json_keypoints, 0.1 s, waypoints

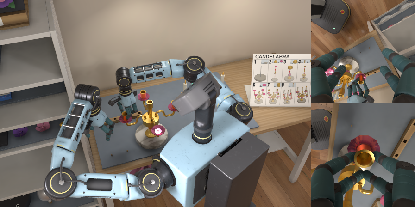R 518 -9 216, 0 -2 -100, 100 -9 0, 23, tips 18 -18 130, 19 21 131, -19 5 126, -19 -5 126. L 383 221 359, 6 -9 -99, 81 58 0, 65, tips 18 40 131, 19 -41 131, -19 -40 131, -19 40 131. Base. Camera -411 583 1285, 57 -47 -68, -65 -76 -3
{"right": {"points": [518.2, -6.4, 335.5, 497.0, -7.2, 215.5, 539.6, -10.9, 215.6], "thumb": [18.2, -17.7, 130.3], "index": [18.6, 21.2, 131.0], "middle": [-18.6, 5.3, 126.4], "ring": [-18.6, -4.8, 126.4]}, "left": {"points": [376.0, 232.2, 478.4, 417.4, 246.1, 358.9, 348.4, 196.7, 359.3], "thumb": [18.4, 40.5, 130.8], "index": [18.6, -40.6, 131.1], "middle": [-18.6, -40.5, 131.2], "ring": [-18.6, 40.2, 131.1]}, "base": [0.0, 0.0, 0.000]}

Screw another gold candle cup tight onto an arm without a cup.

{"right": {"points": [514.8, -5.3, 335.5, 500.8, -3.1, 215.6, 527.2, -12.8, 215.6], "thumb": [18.6, 6.3, 119.3], "index": [18.6, -15.9, 111.0], "middle": [-18.6, -15.8, 112.4], "ring": [-18.6, 16.2, 112.5]}, "left": {"points": [376.3, 232.5, 478.3, 418.1, 246.8, 358.8, 348.6, 197.0, 359.1], "thumb": [18.8, 40.9, 130.7], "index": [18.6, -41.4, 131.1], "middle": [-18.6, -40.2, 131.2], "ring": [-18.6, 39.9, 131.1]}, "base": [-0.4, 0.7, 0.000]}
